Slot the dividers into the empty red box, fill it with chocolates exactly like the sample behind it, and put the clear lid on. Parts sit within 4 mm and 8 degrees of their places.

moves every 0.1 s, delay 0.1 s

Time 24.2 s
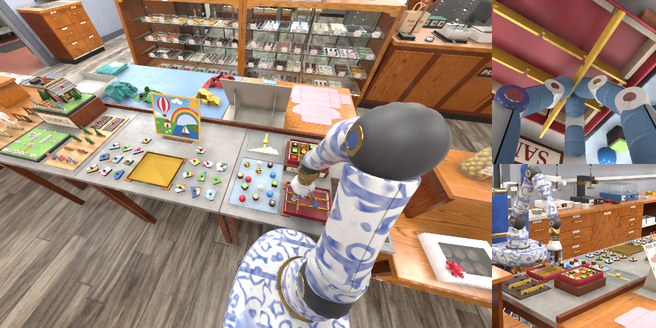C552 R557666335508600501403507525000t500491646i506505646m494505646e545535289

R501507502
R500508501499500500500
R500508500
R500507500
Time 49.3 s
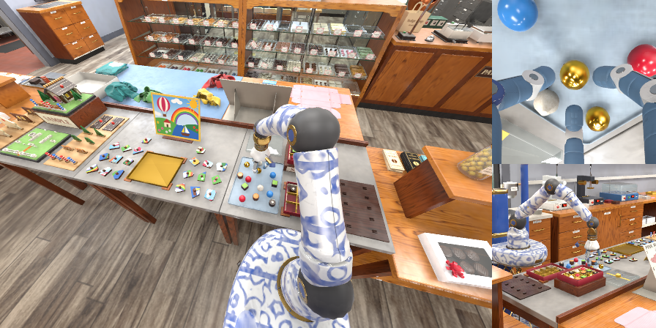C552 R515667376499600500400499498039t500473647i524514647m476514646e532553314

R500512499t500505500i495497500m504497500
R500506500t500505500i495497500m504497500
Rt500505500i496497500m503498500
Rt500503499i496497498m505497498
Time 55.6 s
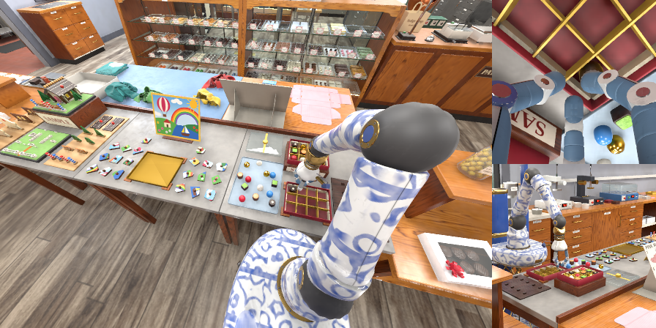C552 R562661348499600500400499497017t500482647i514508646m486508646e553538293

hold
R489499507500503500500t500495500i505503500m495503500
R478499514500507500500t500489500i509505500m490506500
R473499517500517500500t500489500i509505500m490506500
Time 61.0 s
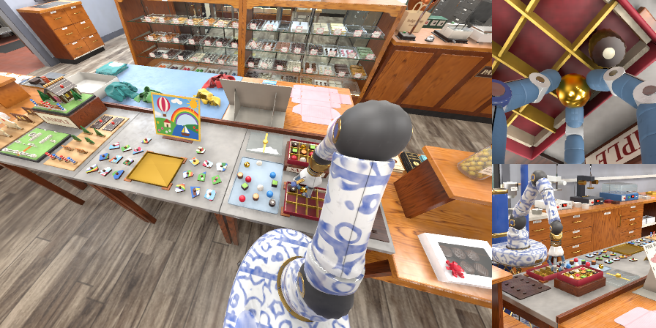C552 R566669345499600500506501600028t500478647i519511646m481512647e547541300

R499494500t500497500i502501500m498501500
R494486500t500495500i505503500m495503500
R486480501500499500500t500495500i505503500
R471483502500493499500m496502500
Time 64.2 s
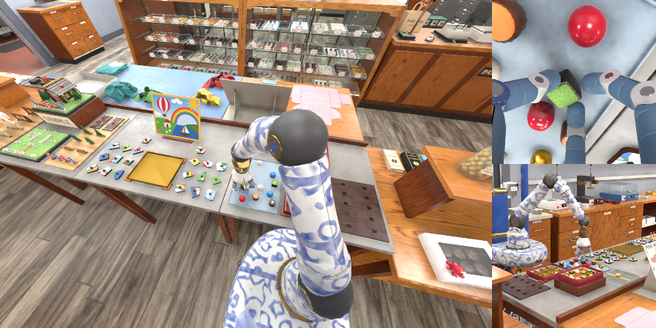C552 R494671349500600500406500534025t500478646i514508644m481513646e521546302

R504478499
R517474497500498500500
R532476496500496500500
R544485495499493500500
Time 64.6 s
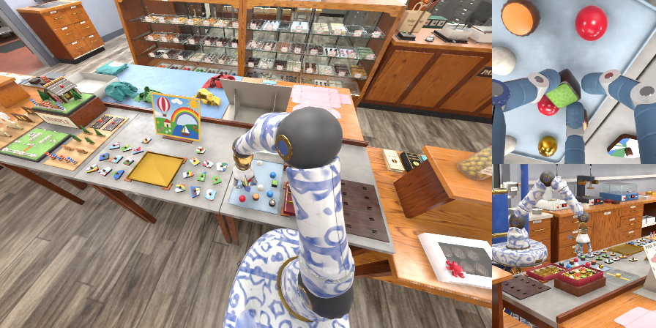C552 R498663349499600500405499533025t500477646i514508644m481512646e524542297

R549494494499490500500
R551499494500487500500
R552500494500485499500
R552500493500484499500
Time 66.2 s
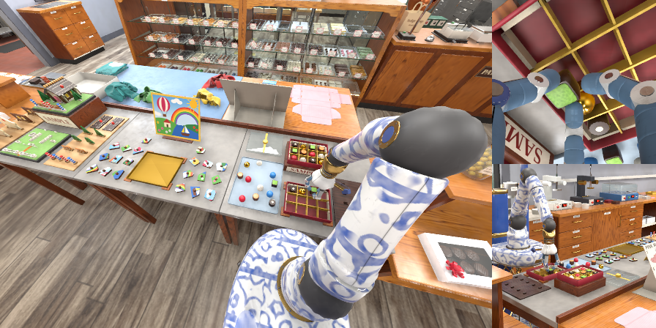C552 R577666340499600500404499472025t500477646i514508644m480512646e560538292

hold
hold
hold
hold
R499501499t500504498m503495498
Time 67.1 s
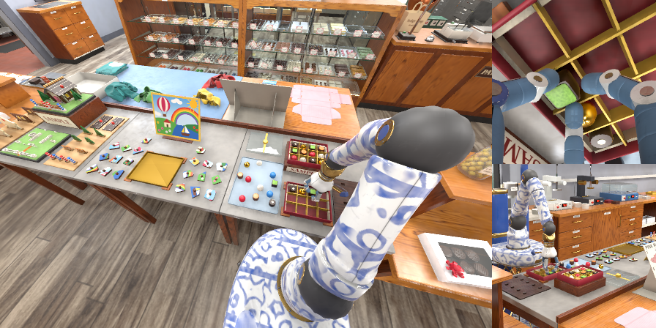C552 R576669339499600500404499473027t500476646i514508644m480512646e561540294

R499494500t500498500i503502500m498501500
R494487500t500497500i504502500m497501500
R487481500500502500500i506503501
R473483499500510500500i506503502m498501500
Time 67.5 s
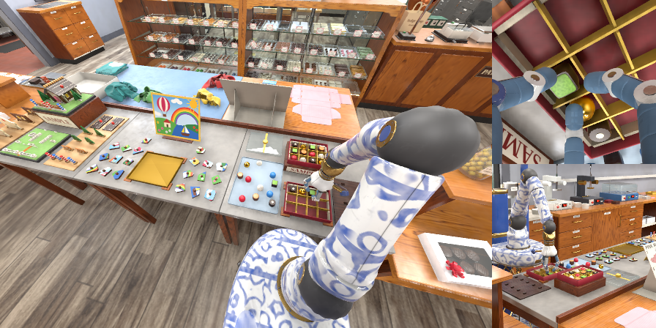C552 R575666339499600500404499473032t500474646i517510644m477513646e560538292

R460489498500520500500t500499500i505503502
R456495499500527500500i504502502
R459499499500531500500i502502501
R462500499500532501500
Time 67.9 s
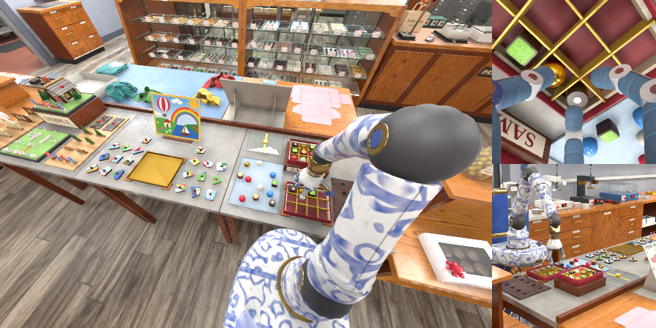C552 R560661339500600500400500499039t500472646i523513646m476514646e551535288

R465500499500532501500i501501500
R466500499499532501500
R467500500499532501500
R467500500500532500500
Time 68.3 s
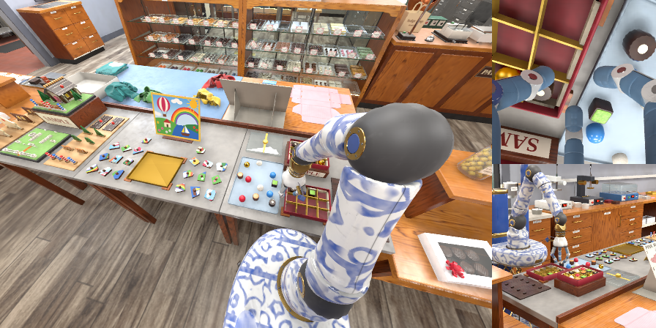C552 R544661339500600500412500547041t500472646i524514646m476514646e543534287

R466500499500532500500
R464500499500532501500
R462500499500531501500
R461502499500529500500
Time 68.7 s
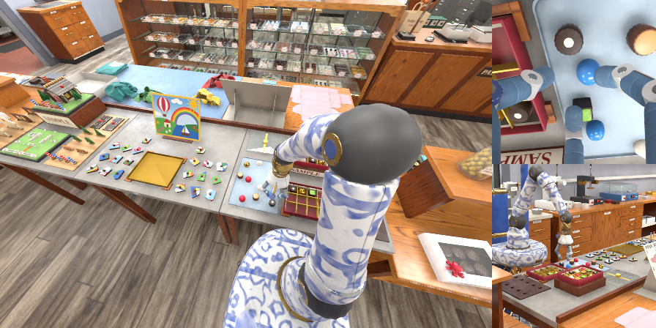C552 R528661338500600499444501583041t500472646i525514646m476514646e535535287

R461506499500526500500e476505502
R471512499500517501500e479507507
R481515500501508501500
R491510500
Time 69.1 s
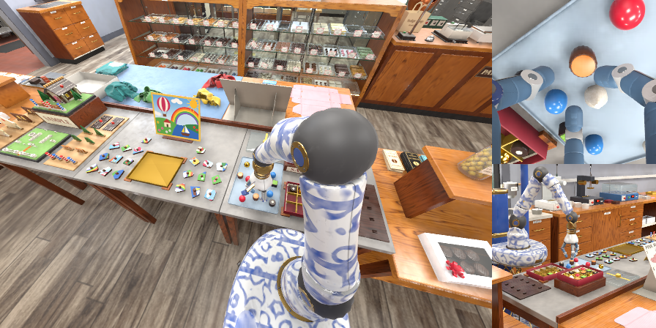C552 R513664338500600499477501597041t500472646i525514646m476514646e526537289

R498503500500501501500
hold
R501500500500500500500
hold
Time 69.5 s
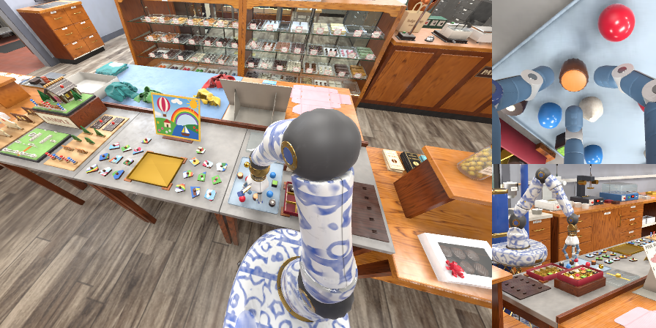C552 R510667338499600500480500598041t500472646i525514646m476514646e524538291

hold
R500507500t500502500i498499500m502499500
R499514500t500504500i496498500m504498500
R499512500t500504500
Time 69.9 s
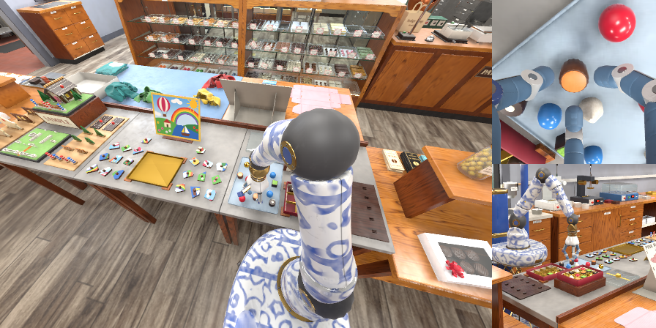C552 R510668338500600500480500598040t500472646i524514646m476514646e523539292

R500505499t500504500i496498500m504498500
Rt500504500i496498500m504498500
R500500500t500504500i496498500m504498500
Rt500501499i498498499m502499499
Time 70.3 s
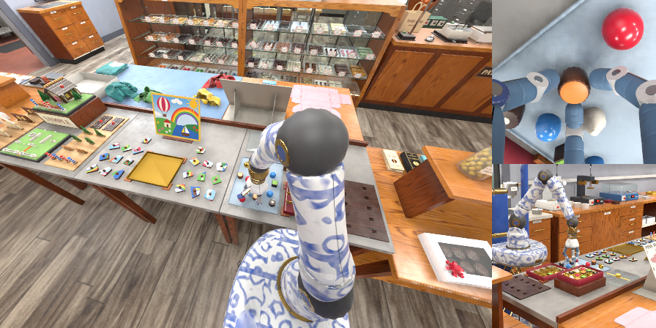C552 R510671338500600500480500598030t500477646i520512646m480512646e522540294

Rt500504498i495496497m506496497
Ri494496497
R500498500t500505499
R501489500
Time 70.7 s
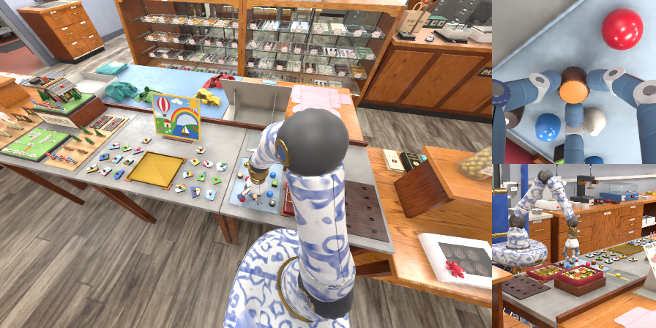C552 R510671338500600500480500598026t500478646i518510646m482510646e522540294

R503479500i495498498
R515475500
R529476501t500504498
R541484501500501500500
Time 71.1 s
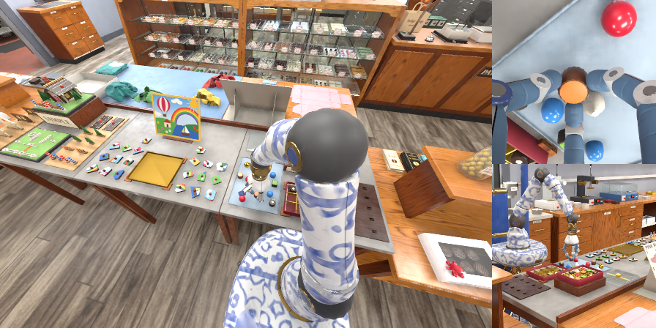C552 R513664338500600500480500598026t500479646i518511646m482510646e526537288

R547494501
R549499501499502500500
R550500501499503499500
R550500501500502499500
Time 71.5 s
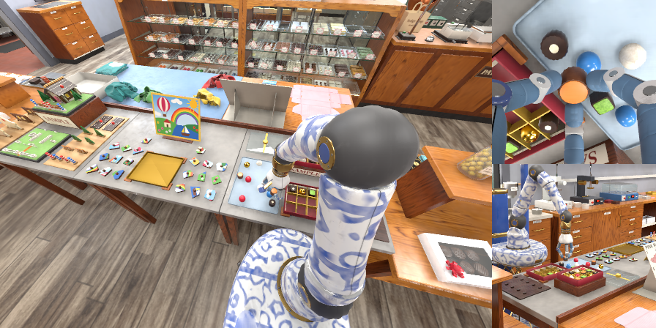C552 R533659338499600500482500598026t500479646i518511646m482510646e535534286

R550500501500502499500
R550500501500502499500
R550500501500502500500
R549500501500502500500
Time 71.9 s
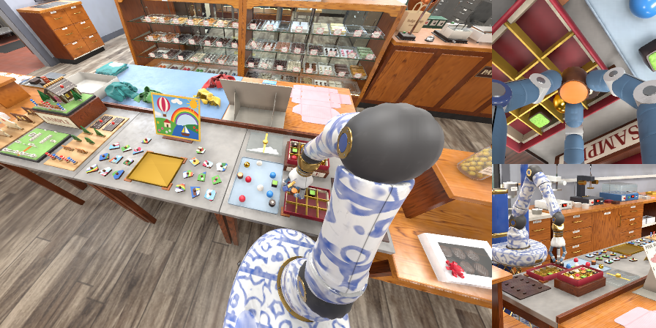C552 R555659339499600500485500599026t500479646i518511646m482510646e542534288

R549500501500502499500
R547501501500502499500
R544503501
R535509501
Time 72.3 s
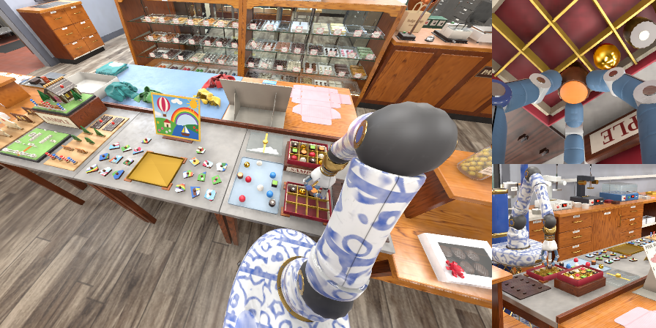C552 R577660339499600499488500599026t500479646i518511646m482510646e551536291

R525515501
R514518501
R504517500
R500510500
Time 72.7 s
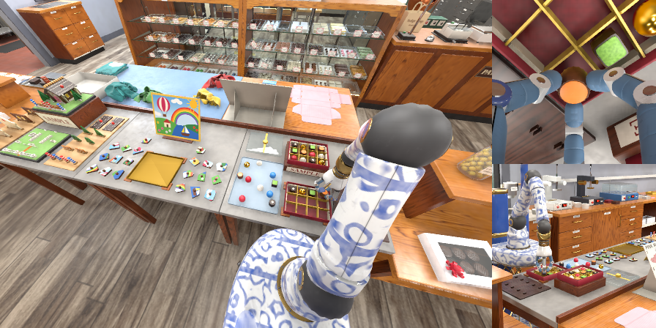C552 R588666340499600499489501599026t500479646i518511646m482510646e557541297

hold
hold
hold
R500501500t500502499i497499499m503498499
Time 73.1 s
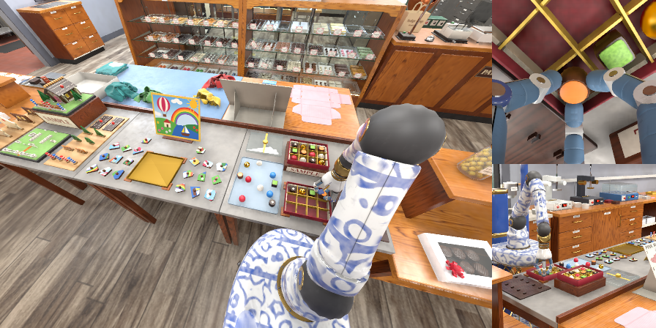C552 R589668340499600500489500599026t500479646i518511646m482510646e558542299

R500502500t500499500i499500500m501500500
Ri501500500m499501500
Rt500499500i502501500m498501500
R501497500t500498500i502501500m498501500
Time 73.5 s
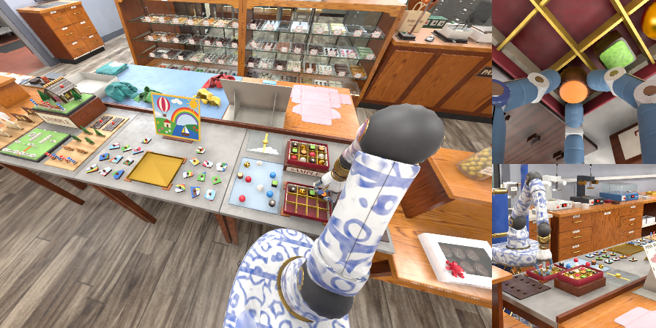C552 R589669340499600500489500599028t500478646i519511646m481511646e558542299

R500494500t500497500i502502500m498501500
R495487501t500494500i505503500m495503500
R487481504m495503500
R473483508500499500500t500496500i504502500
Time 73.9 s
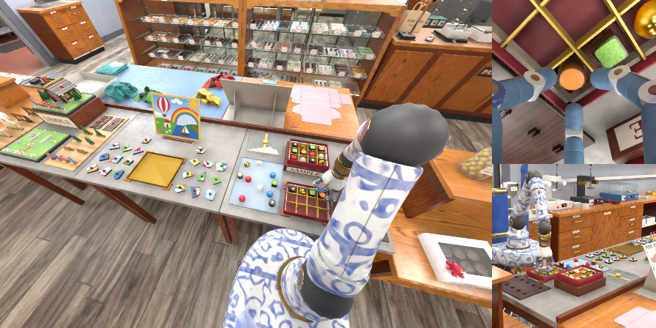C552 R587665340499600500489500599037t500473646i523513646m477513646e557541297

R460490512500498500500
R453496514500497500500e476497499
R451499515500496500500m499500500
R451499515500495500500
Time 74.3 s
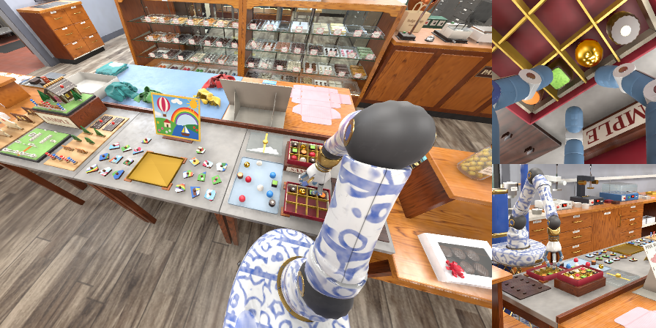C552 R569661345500600500485500599043t500470646i525515646m475515646e548538295

R451500515500495501500
R451500515500495501500
R451500514500495500500
R455503513500496500500
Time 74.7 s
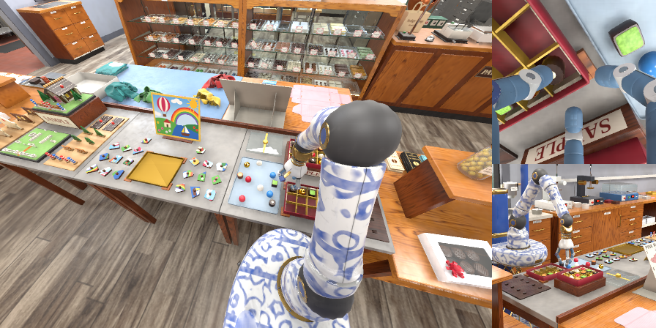C552 R547661352500600499477501597043t500470646i525515646m474515646e539539296

R460507512
R471512509501499501500
R482515506501499501500
R492511502
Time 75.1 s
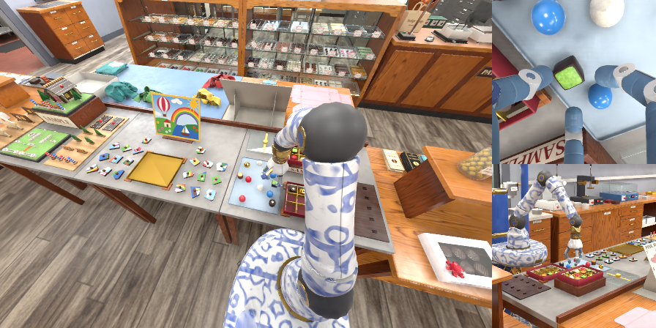C552 R532665357500600500474500597043t500470646i525515646m474515646e532542300

hold
hold
hold
R501506500500499500500t500502500i499499500m502499500
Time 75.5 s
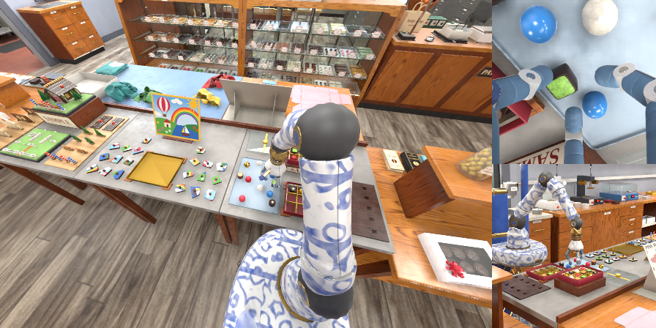C552 R531667357500600500474500597043t500470646i525515646m474515646e531543302

R501512500500498500500t500507500i494496500m507496500
R500510500t500509500i493496500m507496500
R500505499t500503499i496498499m504498499
R500502499t500504498i494497497m506496497
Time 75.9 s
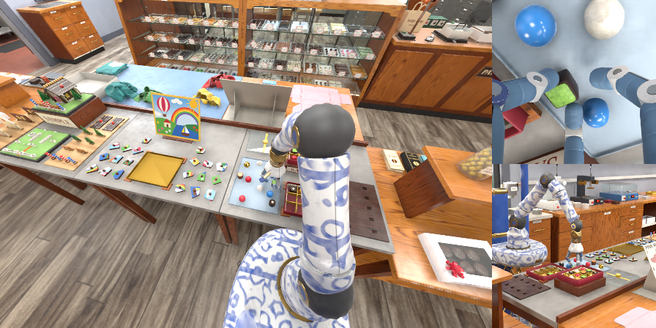C552 R531671357500600500472500596031t500477646i520512646m479512647e531545304

Ri495497498
Rt500505499i495497499m506495498
hold
hold
